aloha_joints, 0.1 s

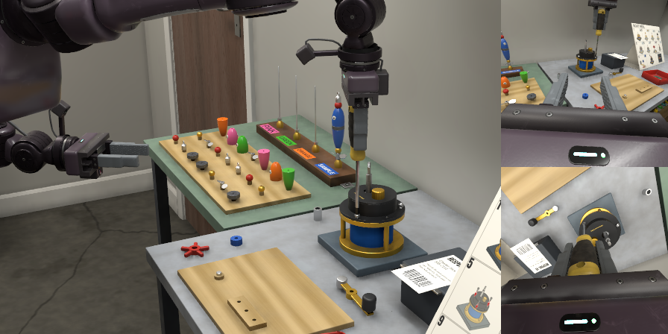R joints 125 72 -128 91 -85 10 155, 448 -463 231, -1 0 -100, 75 66 -1, 33. L joints -28 31 -38 120 -13 11 2, 296 -76 162, 50 -87 0, -87 -50 0, 49. Torso joints 785. Base. Camera -629 -1207 693, 69 63 -36, 67 -75 -4
[-0.484, 0.538, -0.661, 2.102, -0.227, 0.191, 0.026, 0.45, 2.178, 1.258, -2.242, 1.595, -1.484, 0.175, 2.702, 0.30, 0.785, 0.000, 0.000, 0.000]

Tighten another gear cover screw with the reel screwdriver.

[-0.482, 0.536, -0.662, 2.100, -0.227, 0.190, 0.026, 0.45, 2.182, 1.261, -2.259, 1.601, -1.466, 0.169, 2.900, 0.00, 0.785, 0.000, 0.000, 0.000]
